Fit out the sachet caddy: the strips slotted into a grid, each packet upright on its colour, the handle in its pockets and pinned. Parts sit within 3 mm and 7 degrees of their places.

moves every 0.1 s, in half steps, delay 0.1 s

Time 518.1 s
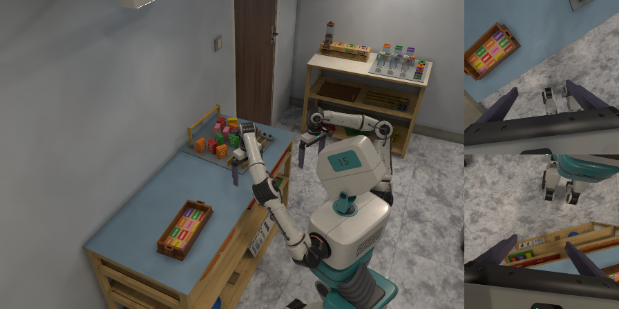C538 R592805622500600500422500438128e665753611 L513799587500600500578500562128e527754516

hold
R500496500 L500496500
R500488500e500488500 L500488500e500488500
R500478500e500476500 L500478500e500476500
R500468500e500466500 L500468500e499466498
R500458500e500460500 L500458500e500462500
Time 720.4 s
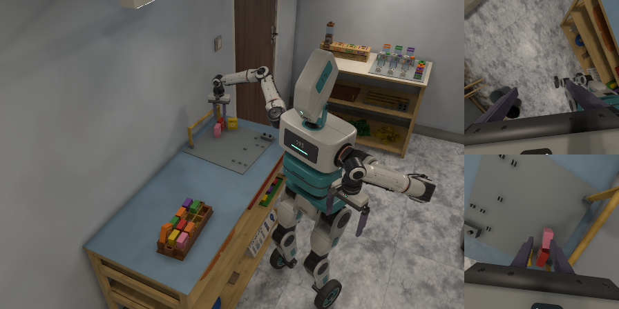C538 R477834769500600500403500522043e542745738 L599778495500600500438500578128e666745504

hold
hold
R494500514
R490502528500502500500
R488510531
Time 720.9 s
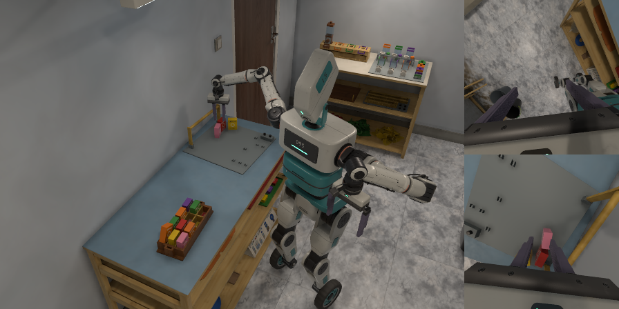C538 R476834769500600500402500522043e541745737 L600778495500600500437500578128e666745504

R491516526
R496514514
R499508504
hold
hold
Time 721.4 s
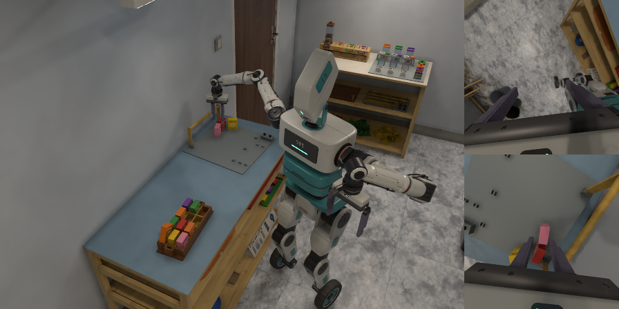C538 R474837774500600500403500523043e536749737 L600778495500600500437500578128e666745504

R496512499
R493524498
R491540497
R490552495500498500497
R493552498
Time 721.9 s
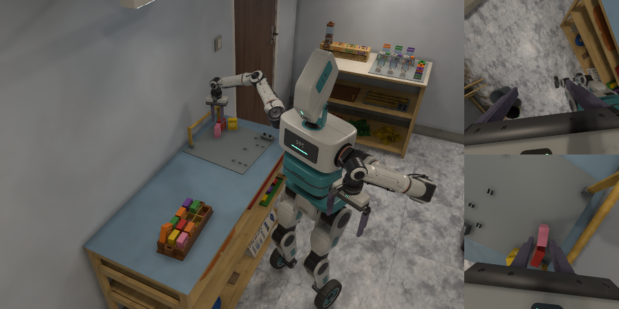C538 R473842774500600500403500523043e534752737 L600778495500600500437500578128e666745504

R496544501
R500534500500500500497
R500526500
R500514500500500500497
hold
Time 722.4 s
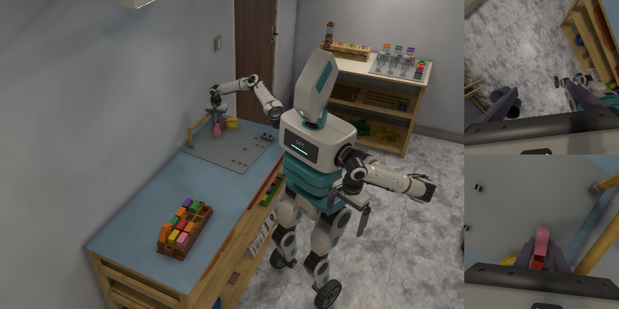C538 R472853774500600500402500522038e530756737 L600778495500600500437500578128e666745504

hold
R500500500500500500497
hold
R500500500500500500497
hold
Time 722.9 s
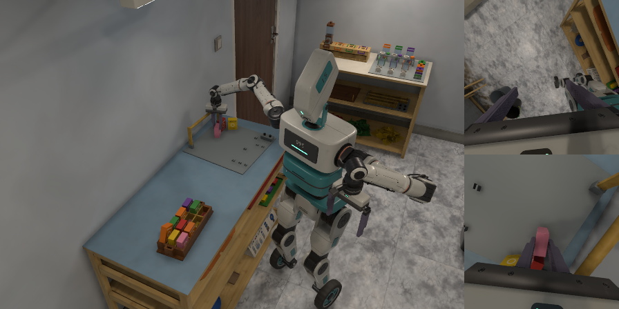C538 R472854774500600500402500522032e530757737 L600778495500600500437500578128e666745504

R500500500500500500497
hold
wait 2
R500482500
R500462500
R501434498
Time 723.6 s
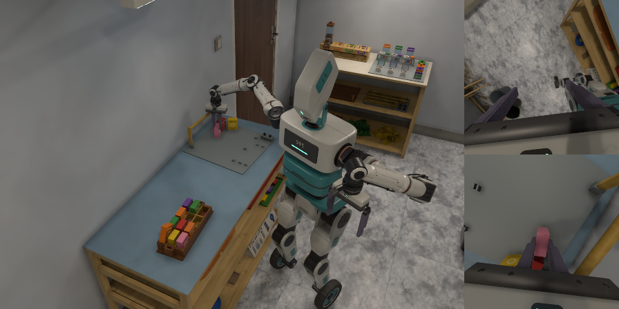C538 R472851774500600499402500522029e531755737 L600778495500600500437500578128e666745504

R500412492
R496404474500502500500e529460500
R492410452
R487432429500502500500
R484456409
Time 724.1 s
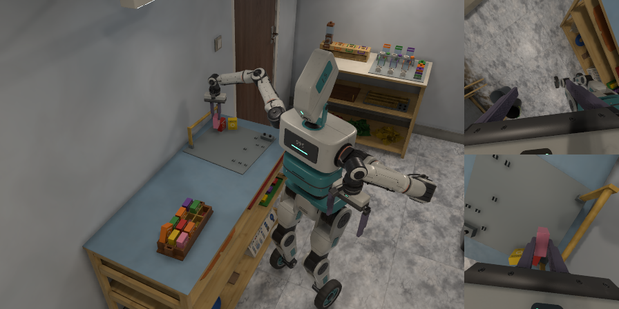C538 R471830768500600500403500523029e537746737 L600778495500600500437500578128e666745504

R481476399498502501500
R481488395498504501500
R481492393
R481494395498502501500
R481494395498504499500
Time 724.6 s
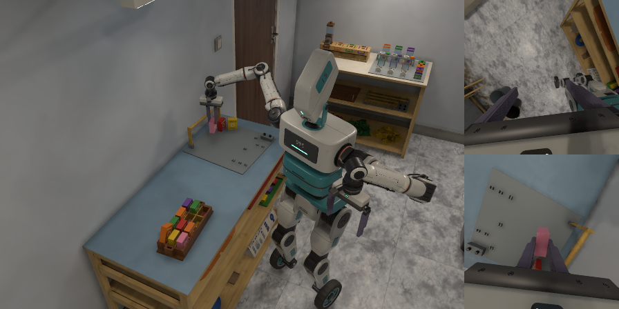C538 R466823741500600500403500525029e539737734 L600778495500600500437500578128e666745504

R481494395e476502495
R481496393498502501500
R479496394498502501500
R481496395500504500500
R481496395500504500500
